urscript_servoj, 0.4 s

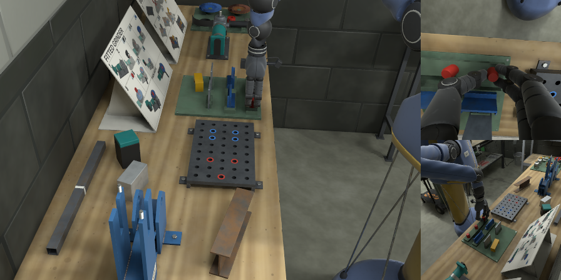R joints -2 108 -15 134 -66 1 62, 431 -553 43, 0 0 -100, 33 94 0, 12, tips 0 -18 176, 15 18 178, -15 16 178. Torso joints 603. Camera 957 667 868, -24 -76 -61, -96 28 3
servoj([-0.0391, 1.8824, -0.2567, 2.3349, -1.1509, 0.0196, 1.0765])
rq_move(235)
set_thumb([0.000, -0.018, 0.176])
set_index([0.015, 0.018, 0.178])
set_middle([-0.015, 0.016, 0.178])
set_torso([0.603])

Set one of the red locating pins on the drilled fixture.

servoj([-0.1363, 1.9269, -0.0634, 2.3603, -1.1832, 0.0975, 1.1639])
rq_move(255)
set_thumb([0.000, 0.001, 0.168])
set_index([0.015, 0.002, 0.172])
set_middle([-0.015, 0.002, 0.172])
